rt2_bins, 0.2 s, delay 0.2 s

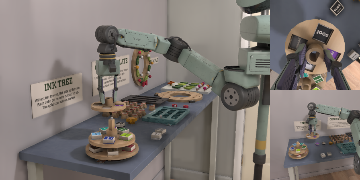R 734 46 164, 0 -1 -100, -89 -45 1, 36. Camera 445 1316 450, 14 -97 -19, -99 -14 0

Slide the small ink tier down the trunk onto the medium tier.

0 117 164 137 128 128 109 218
